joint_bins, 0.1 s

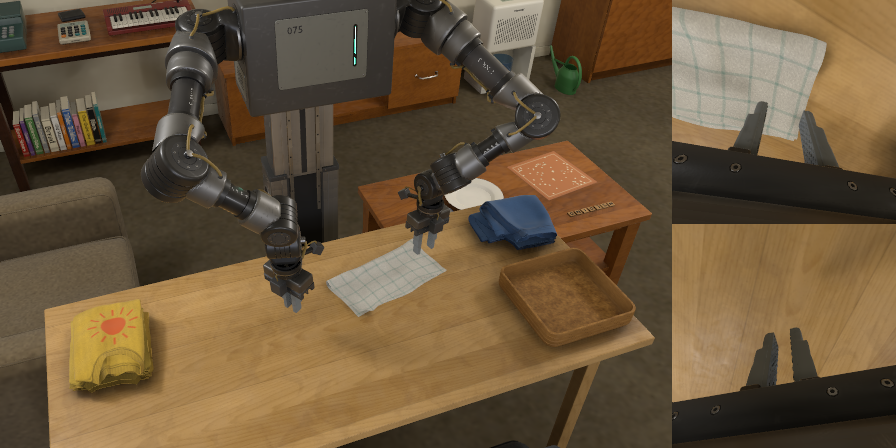R joints 78 22 -124 99 -50 -13 41, 428 -171 892, -5 7 -100, 83 55 0, 16. L joints 62 34 -126 116 -46 -42 -3, 281 233 837, 1 -3 -100, -26 96 -4, 37. Torso joints 922. Base. Camera 1484 -411 2037, -73 24 -64, 31 95 0

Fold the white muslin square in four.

128 128 128 128 128 128 128 36 127 131 128 130 130 126 129 85 128 128 128 125
